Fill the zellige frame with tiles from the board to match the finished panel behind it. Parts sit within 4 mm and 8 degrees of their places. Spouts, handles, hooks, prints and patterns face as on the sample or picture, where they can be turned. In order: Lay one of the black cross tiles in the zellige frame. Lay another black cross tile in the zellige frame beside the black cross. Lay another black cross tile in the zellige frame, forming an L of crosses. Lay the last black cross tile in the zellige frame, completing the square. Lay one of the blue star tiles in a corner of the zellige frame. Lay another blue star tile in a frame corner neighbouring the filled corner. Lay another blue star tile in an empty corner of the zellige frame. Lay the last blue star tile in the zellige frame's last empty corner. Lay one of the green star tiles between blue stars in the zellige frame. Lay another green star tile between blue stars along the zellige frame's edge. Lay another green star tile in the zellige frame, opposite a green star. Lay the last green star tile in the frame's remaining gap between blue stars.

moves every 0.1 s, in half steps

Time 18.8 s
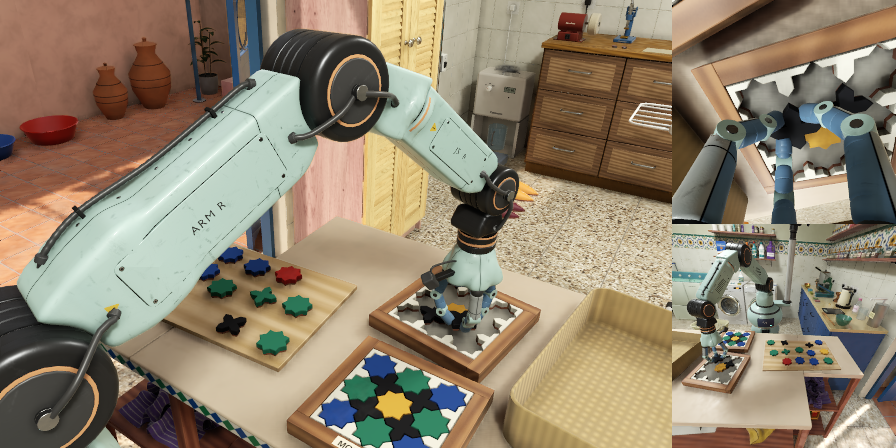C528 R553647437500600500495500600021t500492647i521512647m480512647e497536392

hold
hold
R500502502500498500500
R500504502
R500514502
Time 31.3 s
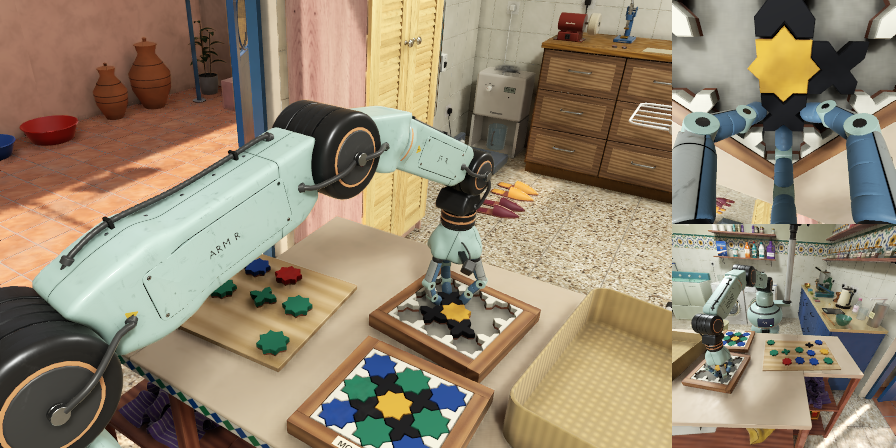C528 R552652464500600500410500544030t500471646i524514647m489506646e497559405

Rt500495500i505502500m483510500
Rt500499500i502501500
R500496500t500503500i499499500
R500482500t500502500
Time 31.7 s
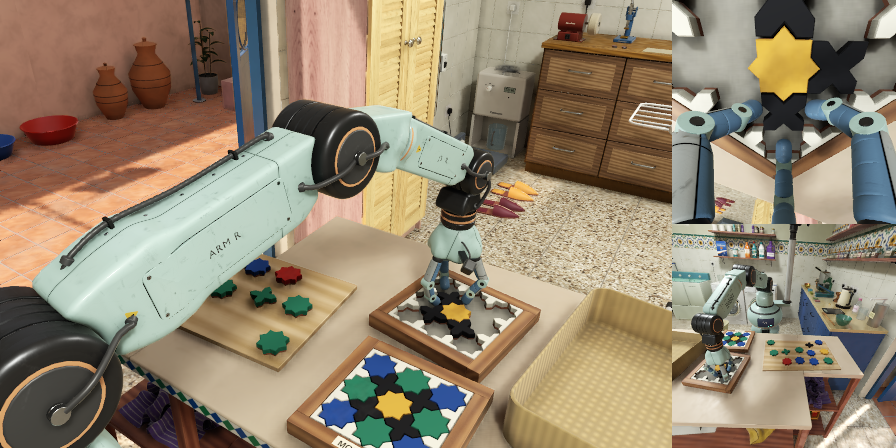C528 R552652464500600500410500544046t500469646i527516647m474515646e497558405

R496466500500498500500
R472456500500494500500
R444454504500490500500
R416468506498488500500
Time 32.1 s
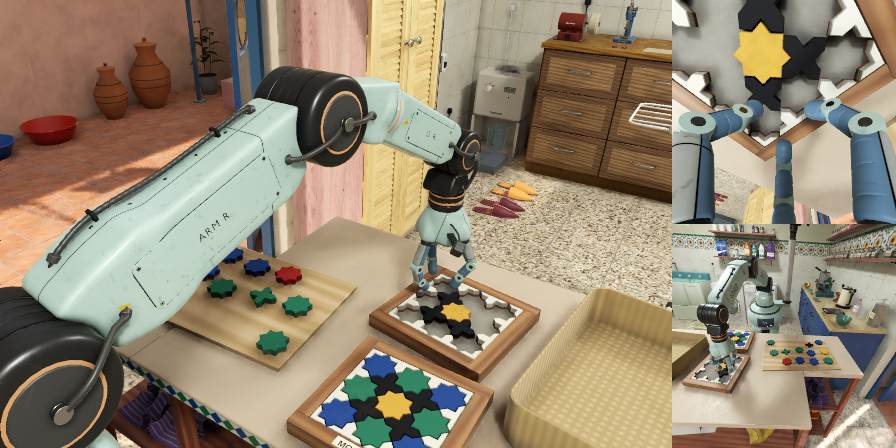C528 R544643465500600500408500540046t500469646i527515647m473515646e493548404

R400486506498488500500
R392496505500486500500
R390498503500486502500
R388500503500488502500
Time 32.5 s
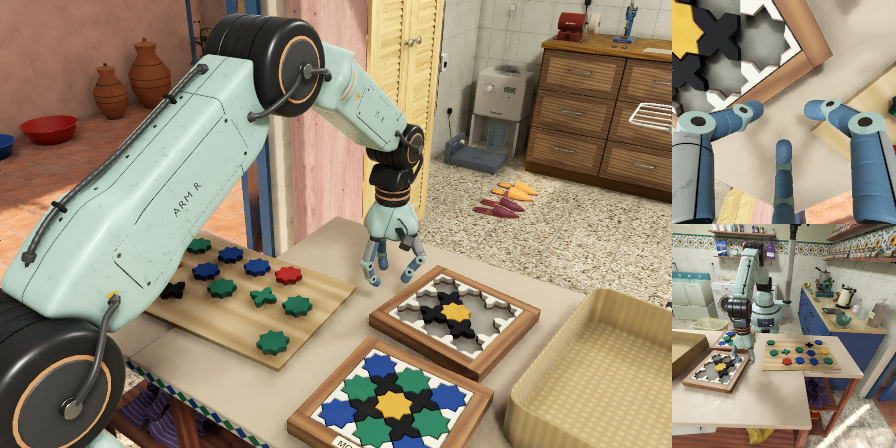C528 R523642465501600500405500531046t500469646i527515647m473515646e481534404

R390500505500488502500
R392500505498488500500
R392500505498488500500
R390500505500486502500
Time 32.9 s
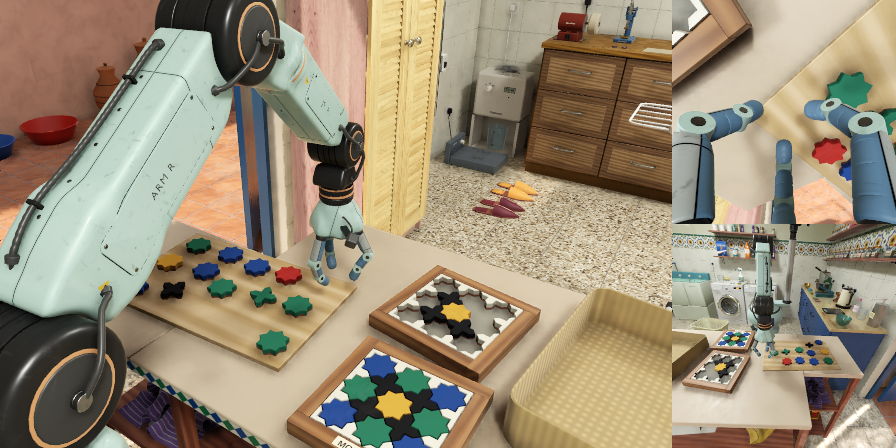C528 R499642466501600500403501522046t500469646i527515647m473515646e469526405

R390500505500486502500
R390500505500488502500
R390500505500488502500
R390500503500488500500
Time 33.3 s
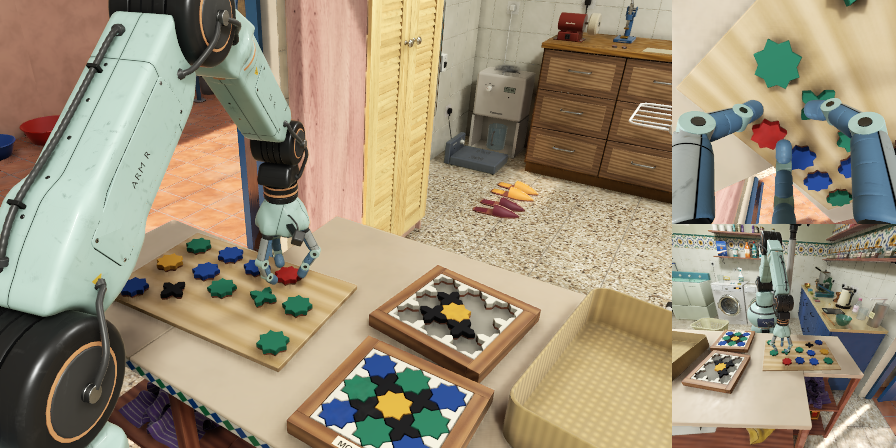C528 R472642467500600500401500511046t500469646i527515647m473515646e458522405

R390500503500488500500
R390500505500486502500
R390500505500486502500
R390502505498488502500
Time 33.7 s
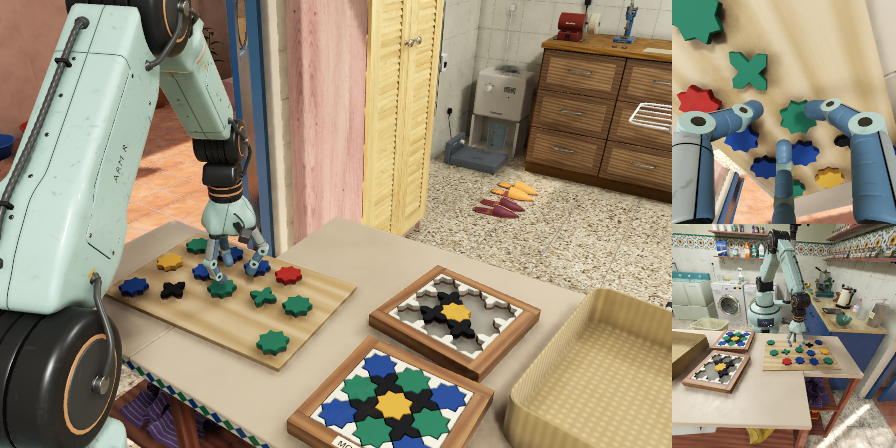C528 R448642468500600500400500502046t500469646i527515647m473515646e447519406

R392502505500488502500
R398508504500488500500
R410516502500488500500
R436526502500490502500
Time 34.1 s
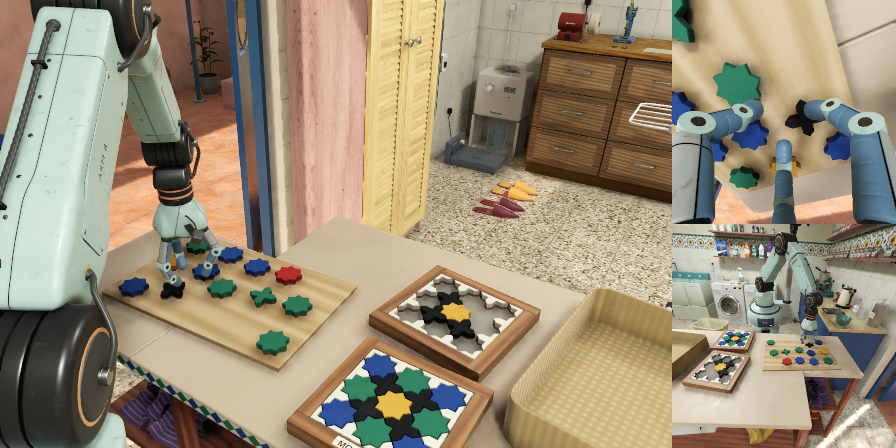C528 R428644469501600500400501493046t500469646i527515647m473515646e437520408

R464530502500492502500
R486526502
R496514502
R500506500
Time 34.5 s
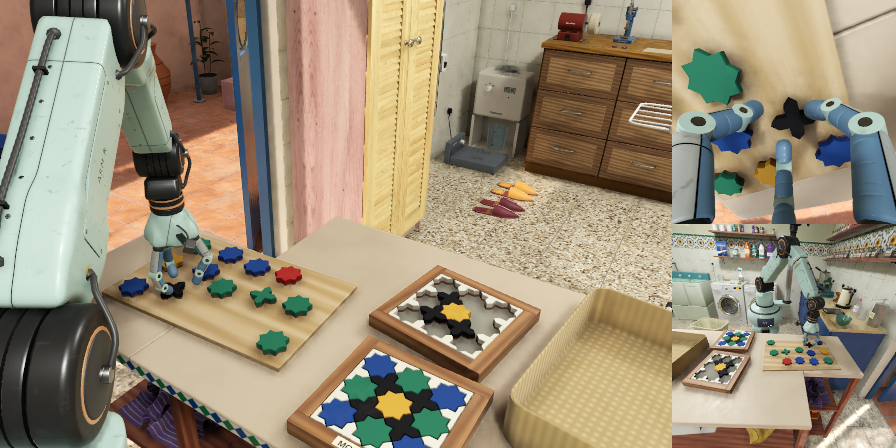C528 R425649469500600500400500490046t500469646i527515647m473515646e434524410

hold
hold
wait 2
R500502500
R498506500
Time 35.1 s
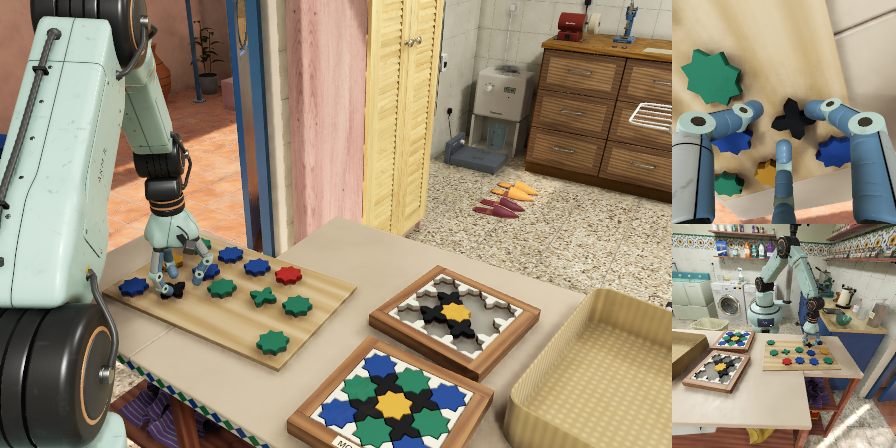C528 R425649469500600500400500490046t500469646i527515647m473515646e434524410

R498518500
R500526500
R502520502
hold
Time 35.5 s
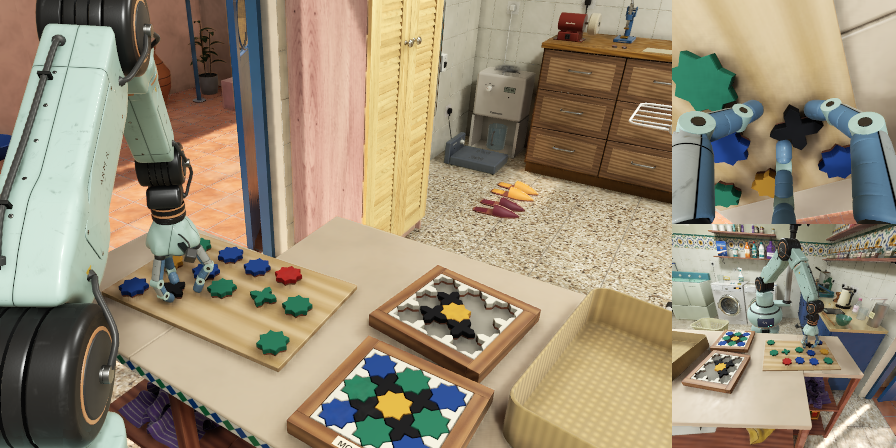C528 R425653469500600500400500490046t500469646i527515647m473515646e434526412

hold
hold
Rt500505500i496498500m504498500
hold
Ri496497500m504498500
